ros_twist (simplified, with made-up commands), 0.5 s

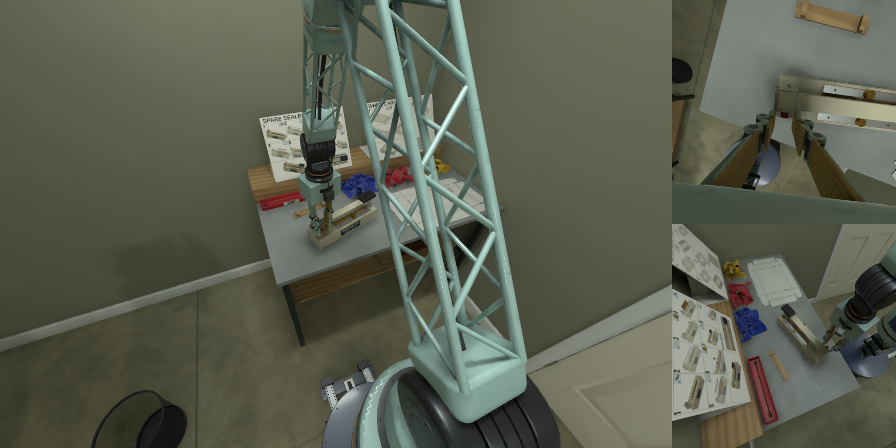R 672 -10 126, 0 0 -100, 26 -96 0, 34. Camera 55 180 792, 65 -26 -71, -37 -93 0

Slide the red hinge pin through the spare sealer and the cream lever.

twist: {linear: {x: -0.058, y: 0.001, z: 0.152}, angular: {x: 0.00, y: 0.00, z: 0.00}}
gripper: {position: 0.060}
